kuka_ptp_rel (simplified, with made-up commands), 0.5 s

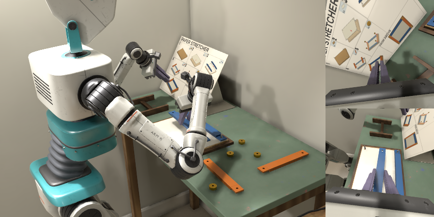R joints 33 39 -21 118 -100 96 -32, 422 -130 82, 10 57 -82, 99 -15 1, 29. L joints 33 8 -16 117 -1 -106 -38, 575 214 122, 68 10 -72, -55 -57 -61, 6. Torso joints 338. Base. Camera -365 -1206 771, 49 76 -43, 82 -56 -7

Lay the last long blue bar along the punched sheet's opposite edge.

R: PTP_REL {A1 -6.88, A2 -0.60, A3 -2.28, A4 15.04, A5 -3.78, A6 -0.86, A7 9.36}
R: GRIP(18.8)
L: GRIP(8.0)
